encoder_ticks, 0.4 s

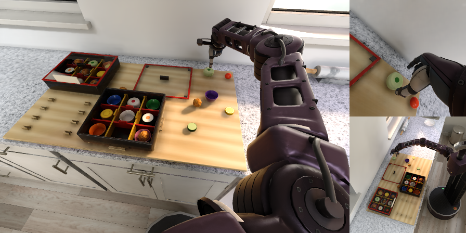R joints 97 56 -116 46 84 -47 38, 594 -538 1000, -1 0 -100, 77 -64 0, 41, tips 13 3 105, 13 75 105, 6 37 62, -8 34 56, -18 32 50. Torso joints 704. Base. Camera 116 -43 1419, 53 -32 -79, -52 -85 0
3147,2682,731,2574,3007,1515,2485,41,13,3,105,13,75,105,6,37,62,-8,34,56,-18,32,50,704,0,0,2048

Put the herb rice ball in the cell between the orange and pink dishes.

3143,2682,728,2578,3000,1521,2497,41,13,3,104,13,75,105,6,37,61,-8,34,56,-18,32,50,704,0,0,2048
